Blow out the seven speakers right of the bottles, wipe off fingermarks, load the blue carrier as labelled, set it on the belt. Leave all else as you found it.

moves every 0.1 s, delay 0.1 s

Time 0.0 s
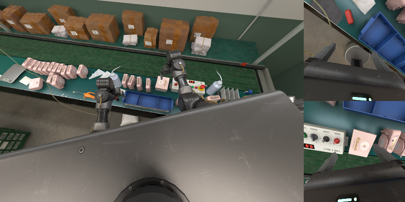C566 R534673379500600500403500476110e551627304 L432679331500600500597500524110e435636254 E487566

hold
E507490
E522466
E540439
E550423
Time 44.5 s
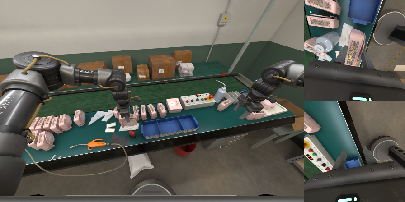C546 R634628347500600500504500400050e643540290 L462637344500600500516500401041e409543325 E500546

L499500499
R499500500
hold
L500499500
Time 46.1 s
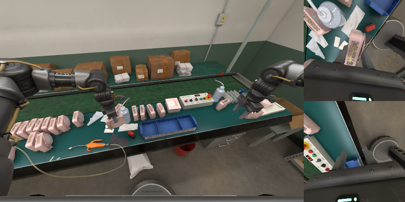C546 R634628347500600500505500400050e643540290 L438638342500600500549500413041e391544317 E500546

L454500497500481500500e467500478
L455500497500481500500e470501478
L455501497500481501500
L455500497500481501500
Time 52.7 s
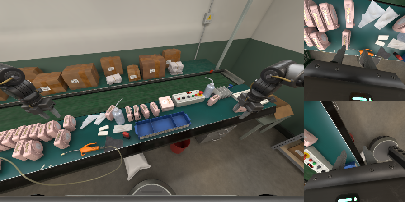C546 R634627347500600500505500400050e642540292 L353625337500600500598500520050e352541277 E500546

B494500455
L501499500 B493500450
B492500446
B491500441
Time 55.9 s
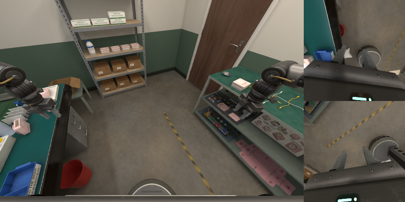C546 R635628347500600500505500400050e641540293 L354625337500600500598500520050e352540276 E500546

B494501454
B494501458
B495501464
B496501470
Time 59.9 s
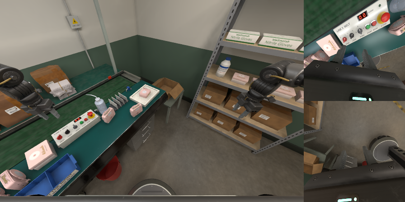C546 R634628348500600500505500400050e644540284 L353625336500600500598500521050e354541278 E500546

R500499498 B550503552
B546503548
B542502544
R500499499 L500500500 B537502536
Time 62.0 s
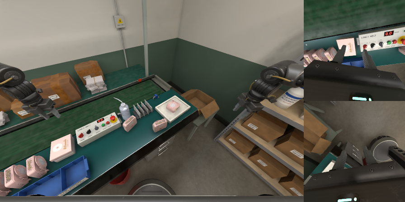C546 R634628348500600500505500400050e643540290 L353625337500600500598500521050e353541278 E500546

L514504503500503500500
L527508505500507500500
L539512507500510500500
L549515509500512500500
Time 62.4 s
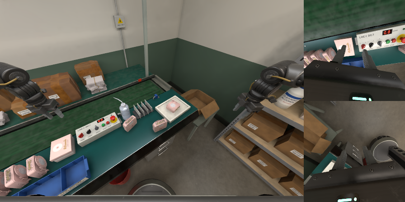C546 R634628348500600500505500400050e643540290 L359627338500600500599500516050e354541280 E500546

L554516511500512500500
L556517511500513499500e518503527
L555517510500513499500e521501528
L555517510500513500500
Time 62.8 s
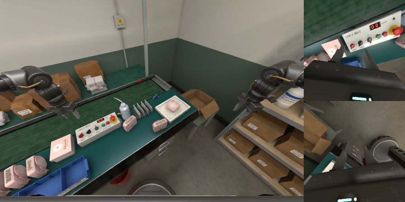C546 R634628347500600500505500400050e643541290 L379633342500600500600500499056e359543289 E500546

L555516511500513500500
L555516511500513499500
L555517510500514499500
L554517510500514500500
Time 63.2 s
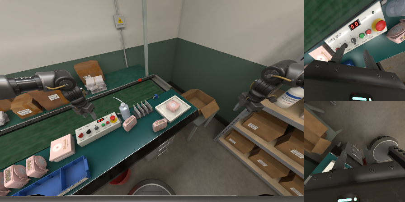C546 R634627347500600500505500400050e643540290 L402640347500600500598500481056e370545302 E500546

L555516511501513500500e539507530
L555516511501513499500
L556517510500513499500
L555517510500513500500
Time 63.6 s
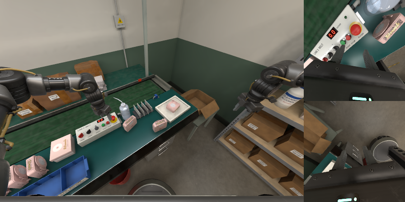C546 R634628348500600500505500400050e643540290 L424647351500600500593500462056e385549314 E500546

L554516511500513500500
L550515510500513500500
L544514508500512500500e542509514
L532511505501508500500e531505509
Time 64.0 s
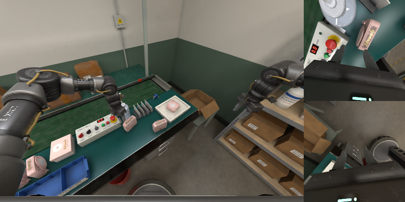C546 R634628347500600500505500400050e643540290 L446654356500600499584500446056e404555323 E500546

L519507504501504499500
L508503502
L502503500
hold
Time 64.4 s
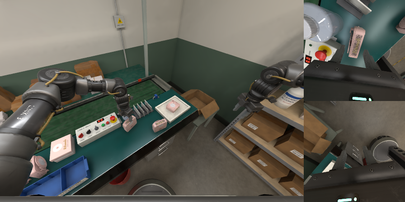C546 R634628348500600500505500400050e643541290 L455658357500600500580500439056e413557326 E500546

hold
hold
L500505500
L500511500
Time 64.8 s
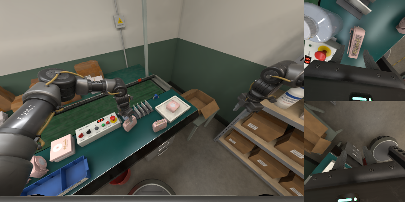C546 R634628347500600500505500400050e643541290 L455658357500600500580500440056e413557326 E500546

L500517500
L500519500
L499518500
L500515499
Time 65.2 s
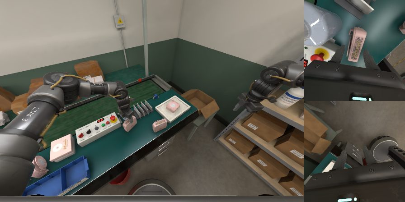C546 R634628348500600500505500400050e643540290 L456663358500600500580500440056e414561326 E500546

L500508500
L500503499
hold
L500500500500499500494
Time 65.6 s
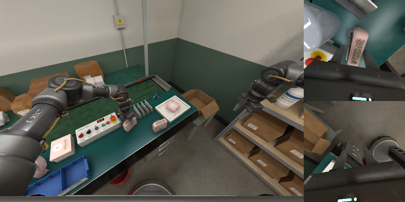C546 R634628348500600500505500400050e643540290 L456668357500600500580500440056e415565326 E500546

hold
hold
L500499500500500500494
hold
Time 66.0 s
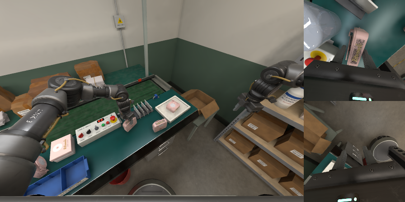C546 R634628347500600500505500400050e643541290 L456668357500600500580500440044e415565326 E500546

L500500500500500500494
hold
L500500499500500500494
hold
hold
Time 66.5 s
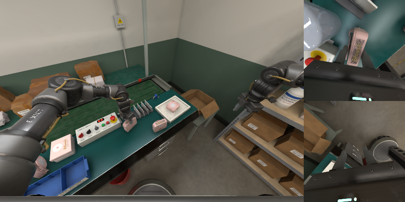C546 R634628348500600500505500400050e643541290 L456667357500600500580500440041e415565326 E500546

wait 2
R493501500500499500506 L499494500
R485503501 L499485500
R471507502500497500500 L500470501
R459509502500496500500 L500457500e492469500
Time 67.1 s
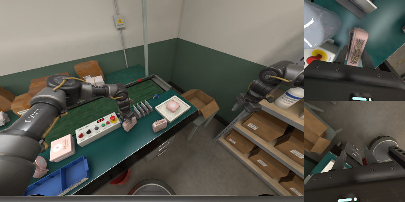C546 R631628348500600500506500400056e642541291 L455665357500600500580500440041e414563326 E500546

R449512503500495500500e494502510 L498447500e491461499
R444513503500494500500e483505522 L494443499
R441514504500494500500e477505527 L487444500
R440514504500494500500e473505529 L478447500
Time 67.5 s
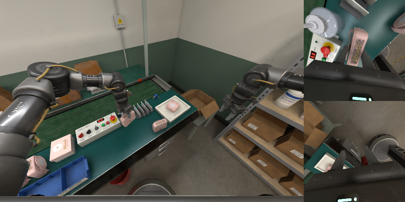C546 R613633349500600500512500401056e637543297 L455646357500600500580500440041e410549326 E500546

R441513504500494500500 L471454500
R442513503500494500500 L470460500e480466487
R442513503500494501500 L476472500e486472489
R442514503500495501500 L485482499
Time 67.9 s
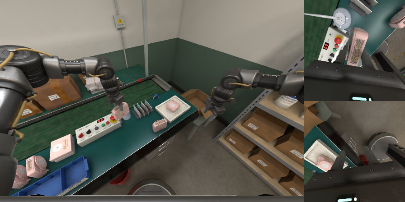C546 R589638350501600500521500402056e626545309 L445626357501600500580499440041e401535321 E500546

R442514504500495501500 L494492499
R443514504500494500500 L498497501
R442514504500494500500
R442514504500494500500e452508523
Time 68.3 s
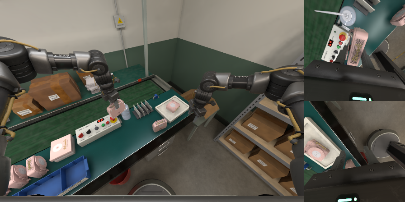C546 R565644351500600500528500404056e610549320 L441622357500600500580500440041e398531319 E500546

R442513503500494500500e450510520
R442513503500494500500e448511516
R442514503501494500500e448514513
R443513504501494501500e448511510
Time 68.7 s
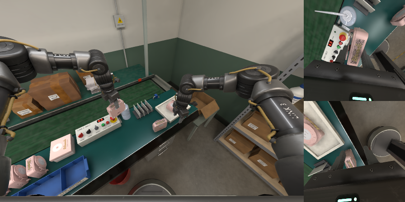C546 R542650352501600499536499407056e590554328 L441622357500600500580500440041e398531319 E500546

R446514503500494501500
R452510504500495500500
R465510501
R479507501501498500500
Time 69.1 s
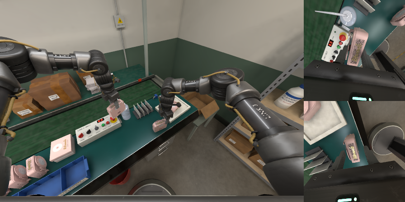C546 R520655354500600499544499410056e569559330 L441622357500600500580500440041e398531319 E500546

R491503501
R497501500
hold
hold
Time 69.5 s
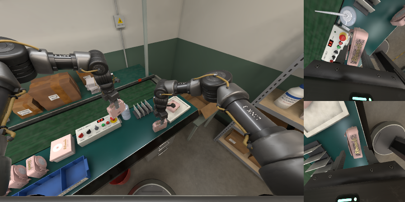C546 R514657354500600500545500411056e562560330 L441622357500600500580500440041e398531319 E500546

hold
R500505500
R501511499
R501517499
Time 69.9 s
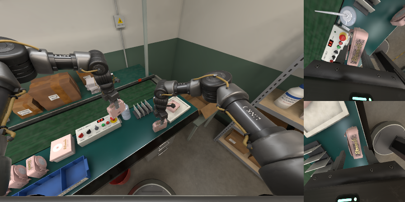C546 R514659354500600500545500411056e563561330 L441622357500600500580500440041e398531319 E500546

R501519500
R500518500
R500515499
R500508499
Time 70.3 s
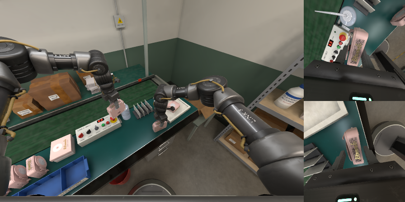C546 R514666354500600500545500411056e561566329 L441622357500600500580500440041e398531319 E500546

R500503500
hold
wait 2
R500500499500500500494
hold
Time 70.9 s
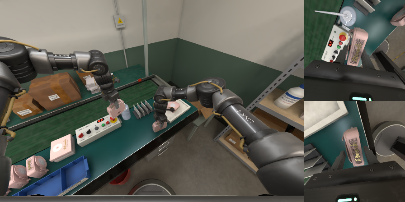C546 R514667354500600500545500411056e561568329 L441622357500600500580500440041e398531319 E500546

hold
R500499500500500500494
hold
R500499500500500500494
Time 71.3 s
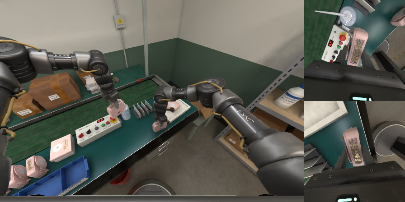C546 R514667354500600500545500411044e561568329 L441622357500600500580500440041e398531319 E500546

hold
R500500500500500500494
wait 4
R500495500
R500489500
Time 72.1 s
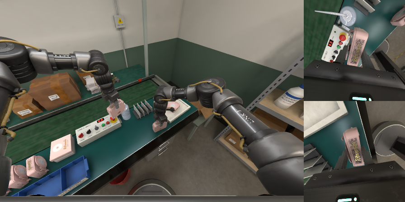C546 R514667354500600500545500411041e561568329 L441622357500600500580500440041e398531319 E500546

R500477500
R500467499
R501457499e508468503
R500453499
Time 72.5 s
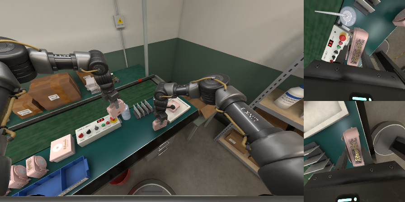C546 R514659354500600500545500411041e563562330 L441622357500600500580499440041e398531318 E500546

R501455500e505464501
R500461500e503465500
R500471500e501472499
R500482500e500483499
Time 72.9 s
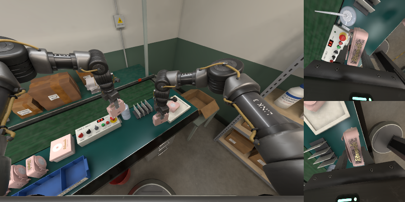C546 R514642354500600500545500411041e565548330 L441622357500600500580500440041e398531319 E500546

R500493499
R500496500
hold
hold
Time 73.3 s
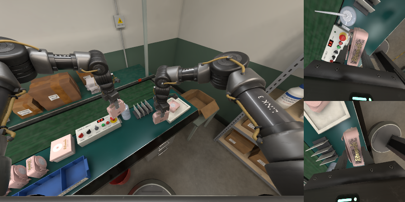C546 R514637354500600500545500411041e565544330 L441622357500600500580500440041e398531319 E500546

hold
B499500501
B497500505
B495500511
R500499499 B492500518
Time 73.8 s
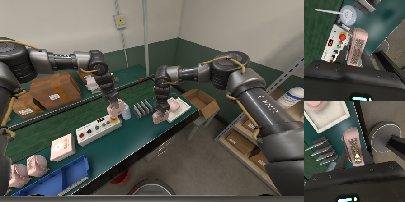C546 R514637354500600500545500411041e565544330 L441622357500600500580500440041e398531319 E500546

B488500524
R499499499 L498499498 B484500529
B482499535
R499498498 B480499540
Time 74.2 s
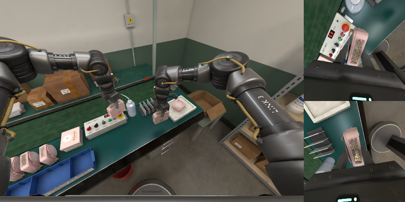C546 R514638354500600500545500411041e566544330 L440622357500600500580499440041e399531320 E500546

R499499499500499500500 B477499544
B474499549
L500498498 B472499554
B469498560
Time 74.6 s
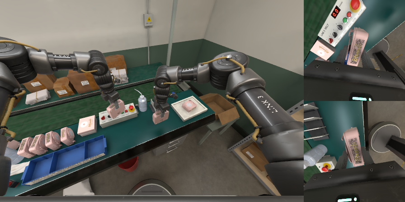C546 R514638354500600500546500411041e567544330 L440622357500600500580499440041e400531322 E500546

R499498498 B467498564
B465498567
L500499499 B463498570
B461497573
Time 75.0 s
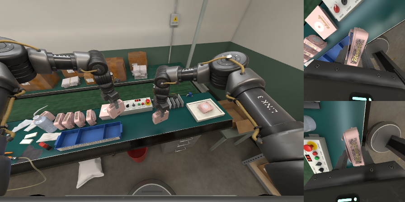C546 R514637354500600500546500411041e568544330 L440622357501600500580499440041e401531323 E500546

B459497577
L499498498 B459497578
B458497580
B456496584
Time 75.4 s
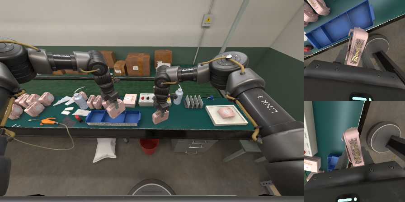C546 R514637354500600500546500411041e568544330 L440622357501600500580499440041e401531324 E500546

B456496584
B455496585
R500499499 B454496585
B454496586
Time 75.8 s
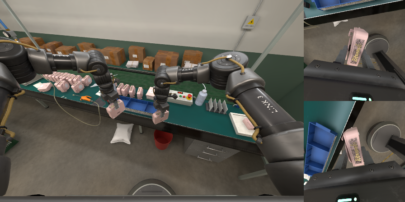C546 R514637354500600500546500411041e568544330 L440622357501600500580499440041e401531324 E500546

B455496586
B455496585
B455496585
B457496582
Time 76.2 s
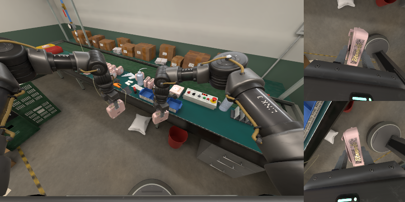C546 R514638354500600500546500411041e568544330 L440622357501600500580499440041e401531324 E500546

B457496581
B458496579
B460496576
R502499500 B461496574
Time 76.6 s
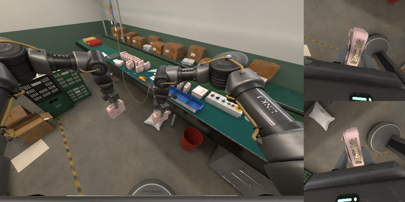C546 R514637354500600500546500411041e568544330 L440622357501600500580499440041e401531324 E500546

B462497570
B464497566
L502499499500500501500 B466497564
B469497558
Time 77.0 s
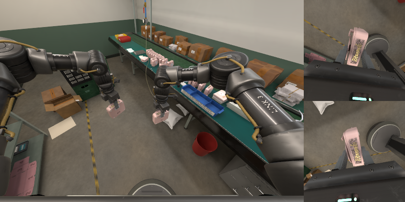C546 R514637354500600500546500411041e567544330 L440622357501600500580500440041e400531323 E500546

B471498552
B473498548
L502499501 B476498543
B479498538
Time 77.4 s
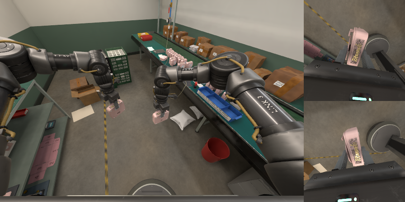C546 R514637354500600500546500411041e566544330 L440622357500600500580500440041e400531322 E500546

B481498533
R502500500 L501500500 B484499527
B487499523
L502499500 B490499518
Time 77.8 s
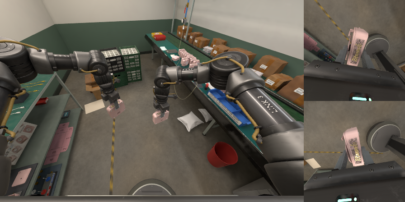C546 R514637354500600500546500411041e566544331 L440622357500600500580500440041e399531320 E500546

L502499501 B493499513
B496499508
hold
B503499502
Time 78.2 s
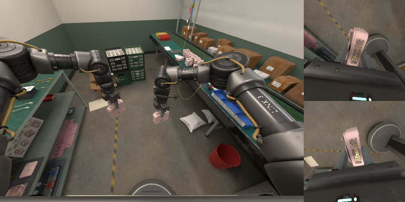C546 R514637354500600500546500411041e565544331 L441622357500600500580500440041e399531319 E500546

R501499500 B508499501
B513499500
B518499501
B523499501
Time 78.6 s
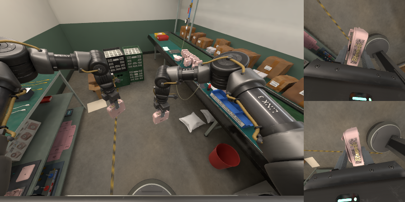C546 R514637354500600500546500411041e564544330 L441622357500600500580500440041e398531318 E500546

R500500501 B527499501
B531500502
B536500501
B540500499
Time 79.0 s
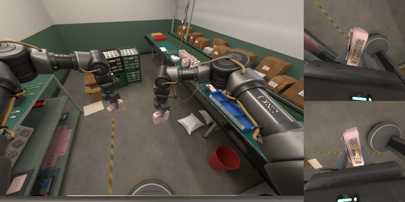C546 R514637354500600500546500411041e565544329 L440622357500600500580500440041e398531317 E500546

B544500496
L501500501 B548500495
B552501493
B555501492
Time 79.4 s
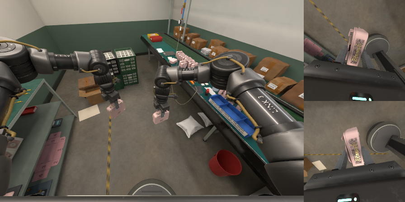C546 R514637354500600500546500411041e564544328 L441622357500600500580500440041e398531316 E500546

B558501489
B560501486
B564501484
B566500482
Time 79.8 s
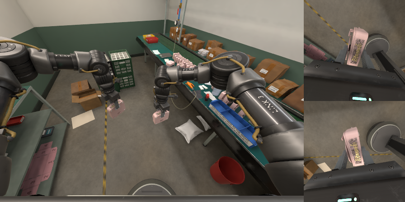C546 R514637354500600500546500411041e564544327 L441622357500600500580500440041e398531315 E500546

B567500481
B569500481
R501499499 B571500480
B571499478
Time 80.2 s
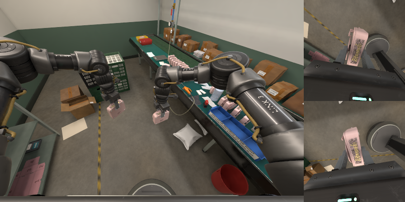C546 R514637354500600500546500411041e564544327 L441622357500600500580500440041e398531314 E500546

L501499500 B573499478
B572499479
B572499480
B573499479
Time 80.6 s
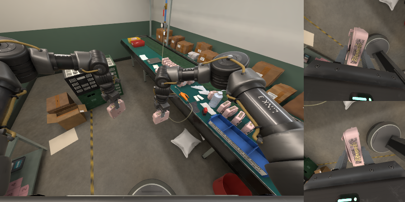C546 R514638354500600500546500411041e564544326 L441622357500600500580500440041e398531314 E500546

B572499480
B571499480
B569499480
B569499480
